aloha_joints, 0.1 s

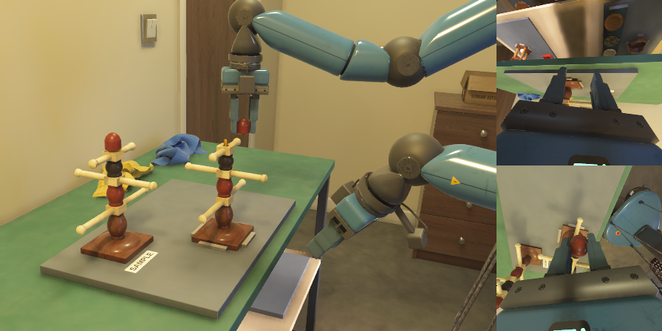R joints -33 51 59 0 -109 -103, 597 120 231, 0 -1 -100, -69 -72 0, 29. L joints 8 -43 137 6 -59 -10, 311 230 102, 59 0 -81, 0 100 0, 42. Torso joints 721. Base. Camera -50 875 480, 61 -73 -32, -76 -65 4
[0.142, -0.746, 2.399, 0.097, -1.034, -0.168, 0.45, -0.579, 0.885, 1.025, -0.006, -1.911, -1.801, 0.30, 0.721, 0.000, 0.000, 0.000]

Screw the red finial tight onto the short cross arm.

[0.144, -0.746, 2.399, 0.098, -1.034, -0.171, 0.45, -0.646, 0.970, 0.909, -0.006, -1.880, -1.777, 0.00, 0.721, 0.000, 0.000, 0.000]
